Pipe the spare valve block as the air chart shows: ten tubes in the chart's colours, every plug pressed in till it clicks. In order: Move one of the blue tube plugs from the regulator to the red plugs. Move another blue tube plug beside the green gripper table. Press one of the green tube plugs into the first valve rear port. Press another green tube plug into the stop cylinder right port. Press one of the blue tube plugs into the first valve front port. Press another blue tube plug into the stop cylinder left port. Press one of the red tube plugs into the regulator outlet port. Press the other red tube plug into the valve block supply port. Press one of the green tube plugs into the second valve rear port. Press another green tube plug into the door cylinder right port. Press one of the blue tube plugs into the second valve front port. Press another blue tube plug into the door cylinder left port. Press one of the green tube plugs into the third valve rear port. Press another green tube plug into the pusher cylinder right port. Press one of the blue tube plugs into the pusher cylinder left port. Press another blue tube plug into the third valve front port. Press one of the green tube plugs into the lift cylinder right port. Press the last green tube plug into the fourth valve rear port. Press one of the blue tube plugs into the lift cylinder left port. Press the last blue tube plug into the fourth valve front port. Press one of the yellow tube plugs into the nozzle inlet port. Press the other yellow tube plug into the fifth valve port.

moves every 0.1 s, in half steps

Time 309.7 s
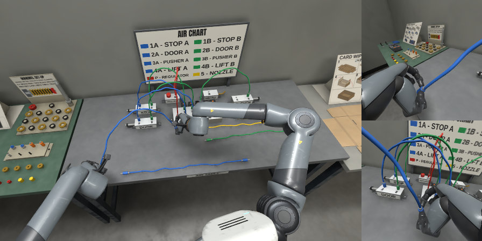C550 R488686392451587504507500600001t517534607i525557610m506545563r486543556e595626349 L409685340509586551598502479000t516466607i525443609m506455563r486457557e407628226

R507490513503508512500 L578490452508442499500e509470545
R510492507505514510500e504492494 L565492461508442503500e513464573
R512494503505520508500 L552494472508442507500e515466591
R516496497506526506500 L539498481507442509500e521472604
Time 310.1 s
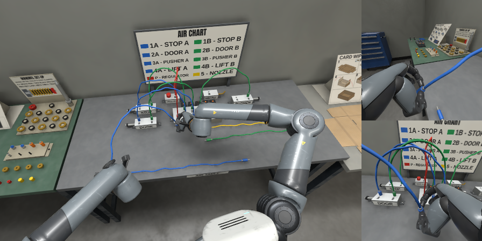C550 R489684394445583510515498599001t517534607i525557610m506545563r486543556e597625348 L421683332490582557599502516000t516466607i525443609m506455563r486457557e409622239

R519502491506530504500 L531500488507444509500e526480606
R519500489506532504500t504511495i499488492 L527500492510444505500e531484597
R519500487506532504500t504514493i499486490 L527502494512444501500e540478583
R519500487506532504500t505516492i499484488 L525502494514444497500e549468570
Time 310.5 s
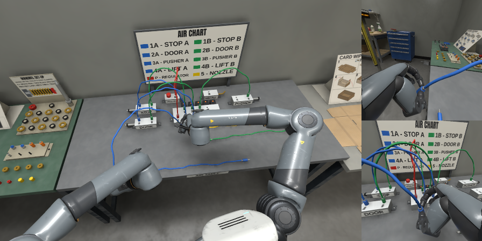C550 R494684393446580527539495592001t517534608i525557609m506545563r486543556e594624348 L428683329461576552581501559000t516466607i525443609m506455563r486457557e416617258

R521500487506532504500t505518490i499482486 L525500494514444497500e556462560
R519500489506532504500t505520489i499480485 L523500494510444501500e564462559
R517502489506530504500t505522487i498478483 L522500496506446506500e572466557
R515502491504526504500 L518500497501452510500e572472553
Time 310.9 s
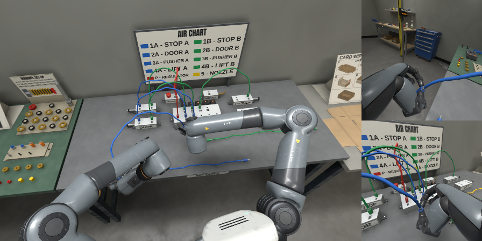C550 R498684391451576543559493580001t516534607i525557609m506545563r486543556e590622349 L432683327442572538551496586000t516466607i525443609m506455563r486457557e429610271

R515500491502522502500t506521488i499480484 L516500497499460512500e565480547
R510500495502516500500t506516491i499483487m500500499 L512500497495472512500t507481490e554488536
R504500496502510500500t506512494i499487490m500501498r500501499 L506500498493484510500t506483492i499519485r500500499e536498527
Rt505510496i499489492m500501499r500500499 L502500498496492506500t506487495i499515489m500499499
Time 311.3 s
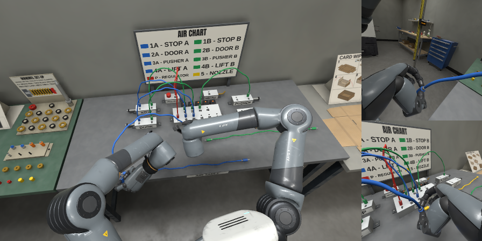C550 R501684390456575550569493572001t516534607i525557609m506545562r486543556e586622350 L435683326429567521530502595000t516466607i525443609m506455563r486457557e441607280

Rt505510496 Lt505492497i499511492
Rm500499501r500500501
Lm500500501
hold
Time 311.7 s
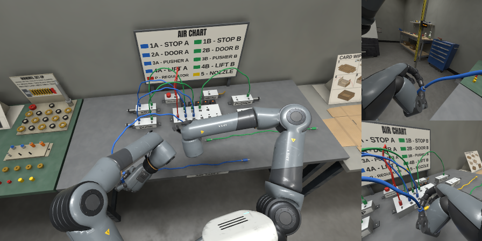C550 R501684390456575550569493572001t517533608i525557609m506545562r486543556e586622350 L435683326428567520529502596001t517466607i525443609m506454562r486457556e441607280

hold
hold
hold
R500500500500500502500 L500500500502502504500
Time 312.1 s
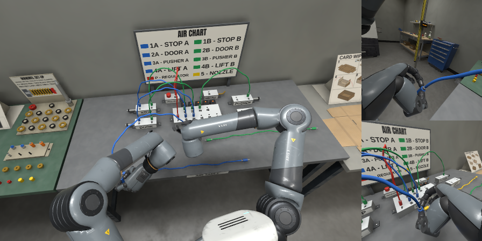C550 R501684390456575550569493572001t518533608i525557609m506545563r486544556e586622350 L435683326428567520529502596001t518467607i525443609m506454563r486457556e441607280

R502500500502498504500 L500500500505502508500
R502500500504496506500 L500502500509504515500
R500500498505496508500 L500502500513508521500
R500500500505496510500 L500502500514510525500
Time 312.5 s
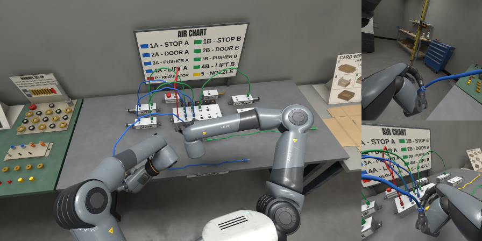C550 R500684390452571551568494573001t518533608i525557609m506545563r486544556e588622350 L434683326423558527532500595001t518467607i525443609m506454563r486457556e444607282

R500500500505496510500 L500502500514508525500
R500500500503498508500 L500502500511506519500
R502500500504498506500 L500502500505504510500
R500500500 L500502498502502504500
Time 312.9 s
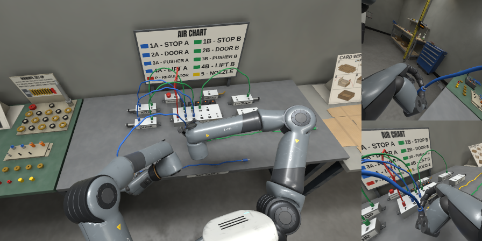C550 R500684390446567552567496574001t518533608i525557609m506545563r486544556e590623350 L434683327417544534537497593001t518467607i525443609m506454563r486457556e448607284

hold
hold
hold
hold
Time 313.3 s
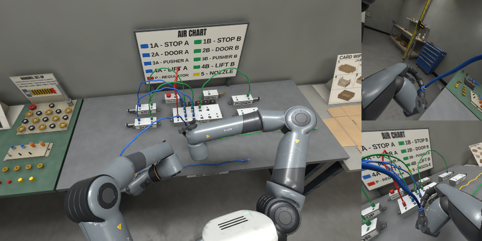C550 R500684390446566552566496575001t518533608i525557609m506545563r486544556e590623350 L434684326417544535537497593001t518467607i525443609m506454563r486457556e448607284

hold
hold
hold
B500500499
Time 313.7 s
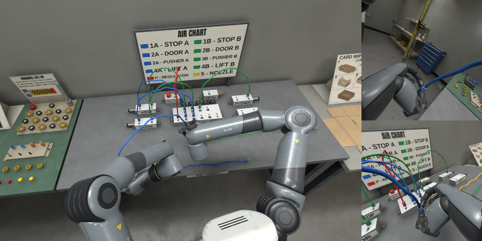C550 R500684390446566552566496575001t518533608i525557609m506545563r486544556e590623350 L434684326417544535537497593001t518467607i525443609m506454563r486457556e448607284

B496500493
B490500481
R504498498 L504498498 B482501466
R508496497 B475501453
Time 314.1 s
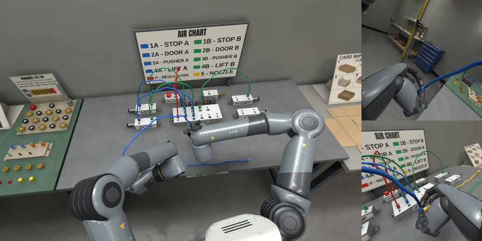C550 R509684389449567554570496571001t518533608i525557609m506545563r486544556e598623343 L440684328419544539542497591001t518467607i525443609m506454563r486457556e452607285

B469502444
R504496496500500500500t501511495i499489493r500499500 L504496498 B465502437
R500498498 B462502430
B460503427
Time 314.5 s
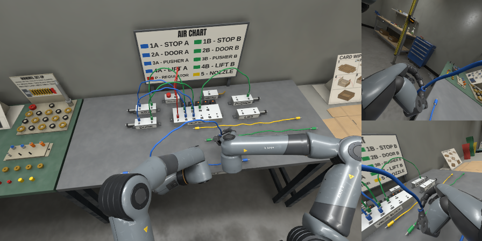C550 R544684376460567563582496557001t517533608i525557609m506545563r486543556e622623315 L464684330427544553558498581001t518467607i525443609m506454563r486457556e468607286

B458503424
B459503427
B462502432
B466502438
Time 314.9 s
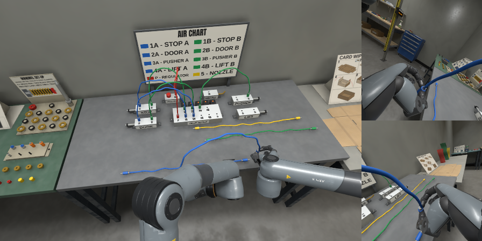C550 R580684354475566570593496537001t517534607i525557609m506545563r486543556e642623277 L493683326441543568575498566001t518467607i525443609m506454563r486457556e486607282

B471502447
B477501457
R498500502 B483501471
L496502504 B490501485
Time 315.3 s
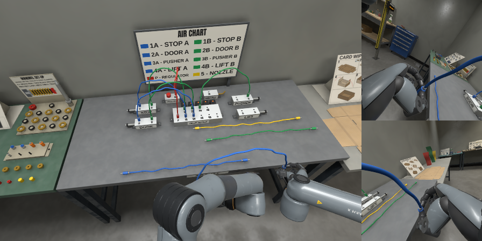C550 R599684337484566573597496524001t517534607i525557609m506545563r486543556e650623253 L509683321451543575583498556001t518467607i525443609m506454563r486457556e496607279

R494502506 L494502504 B499500495
R496502506 B510500499
B520500497
B531500494
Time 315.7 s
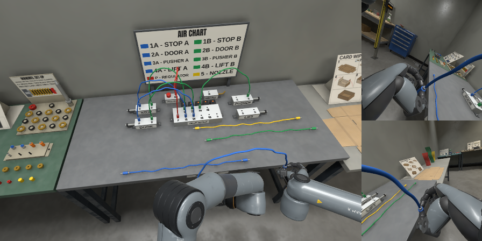C550 R599683340485566573597496524001t516534607i525557609m506545563r486543556e651623256 L509683325451543576583497555001t518467607i525443609m506454563r486457556e496607282

B541500491
Lt502491497r500500501 B549500490
B556499490
L500502502 B562499490
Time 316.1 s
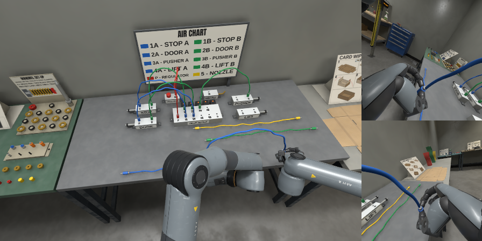C550 R605684359487566574598496521001t516534607i525557609m506545563r486543556e654623273 L514683346453544577585497553001t517467607i525443609m506454563r486457556e500607303

B566499491
B567499492
B567499492
B565499492
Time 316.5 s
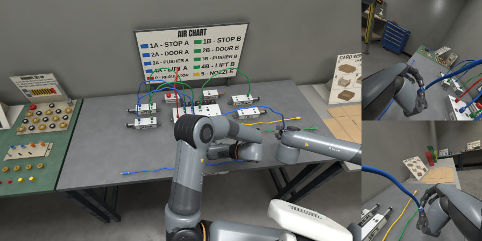C550 R612684386489566574598496519001t516534607i525557609m506545563r486543556e659623299 L521684375455544578586497551001t517467607i525443609m506454563r486457557e506607333

B560500493
B555500494
B548500494
B539500494
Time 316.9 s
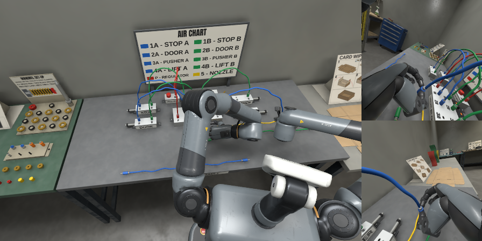C550 R619684409490567574599496517001t516534607i525557609m506545563r486543556e664623320 L527684400457544579587498549001t517467607i525443609m506454563r486457557e512607358

L500498496502500500500 B529500496
B518500498
B508500499
R498496494
